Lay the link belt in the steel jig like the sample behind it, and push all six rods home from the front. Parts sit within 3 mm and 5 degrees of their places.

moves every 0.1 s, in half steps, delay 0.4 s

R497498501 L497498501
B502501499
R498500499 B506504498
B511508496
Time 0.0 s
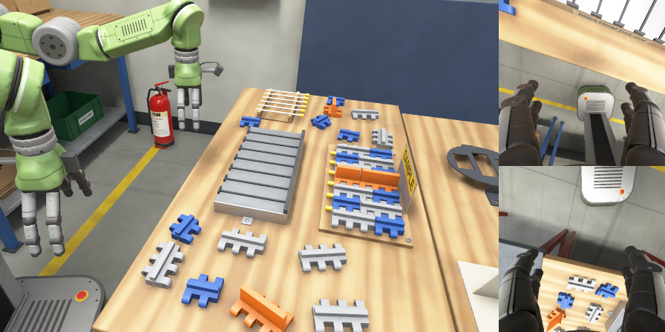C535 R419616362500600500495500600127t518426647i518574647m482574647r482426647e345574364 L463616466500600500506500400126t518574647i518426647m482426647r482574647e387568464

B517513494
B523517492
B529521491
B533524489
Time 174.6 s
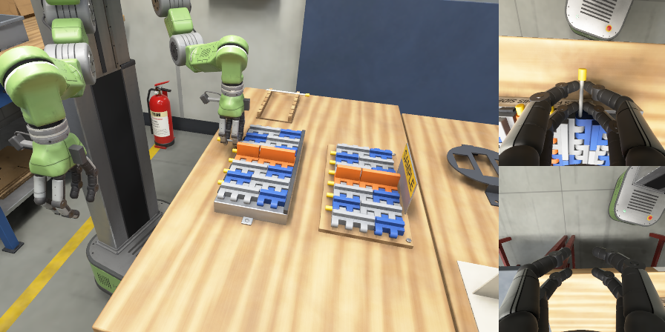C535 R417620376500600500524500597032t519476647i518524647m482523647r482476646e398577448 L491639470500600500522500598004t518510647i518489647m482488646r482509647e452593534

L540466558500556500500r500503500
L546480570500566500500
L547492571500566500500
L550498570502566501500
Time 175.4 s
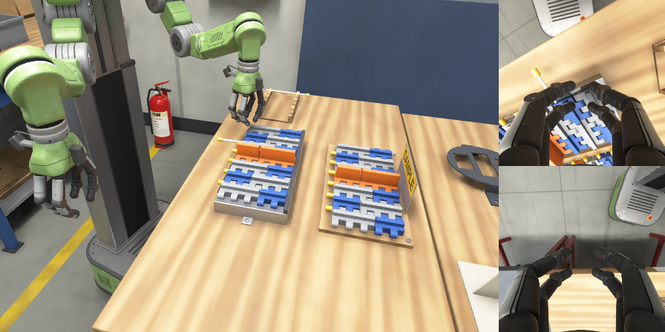C535 R417620377500600500524500597032t519476647i518524647m482523647r482476646e398577448 L503628486499600499570501571019t518518647i518482647m482482646r482517647e453588540

L547500571501568498500
L547500571501568498500
L547498568501568498500
L547498568501568498500
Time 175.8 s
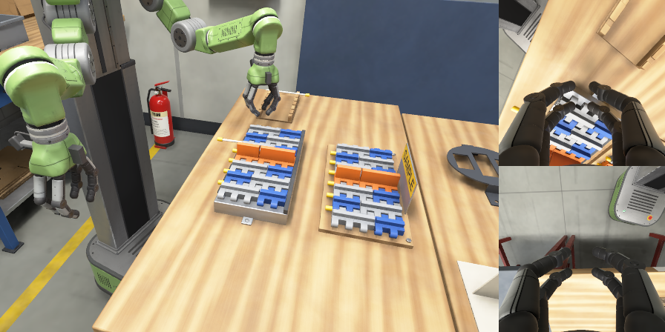C535 R417620376500600500524500597032t519476647i518524647m482523647r482476646e398577448 L514628501499600500596501527019t518518647i518482647m482482646r482517647e454584545

L546500570500568500500
L545500572501566498500
L545498572501568498500
L542498572501568498500
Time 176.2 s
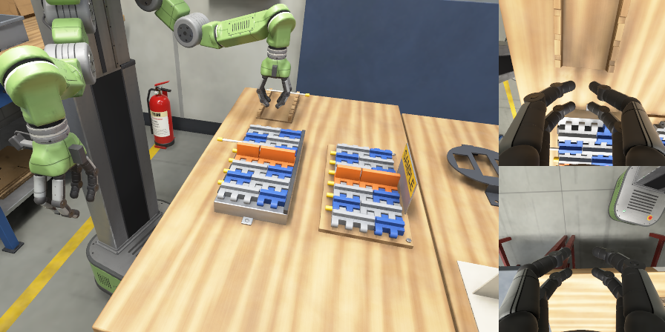C535 R417620377500600500524500597032t519476647i518524647m482523647r482476646e398577448 L525628516500600500597500476019t518518647i518482647m482482646r482517647e456581548

L539498573501568498500
L538498575501568498500
L537500574500568500500
L537500574500566500500
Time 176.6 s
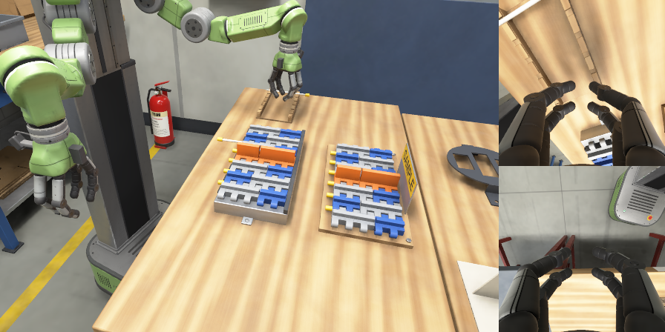C535 R417620376500600500524500597032t519476647i518524647m482523647r482476646e398577448 L535628532499600500572500431019t518518647i518482647m482482646r482517647e460578550

L536500576501566498500
L534506575501566498500
L532514570501562498500
L522526549501544498500
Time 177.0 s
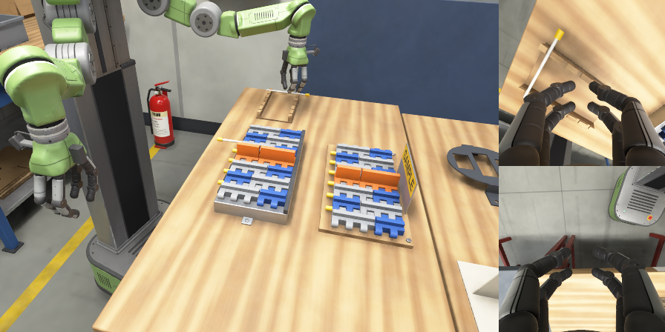C535 R417620377500600500524500597032t519476647i518524647m482523647r482476646e398577448 L544628548499600500529500404019t518518647i518482647m482482646r482517647e467574553

L510532525501524498500
L503520508501510498500
L497506501
hold
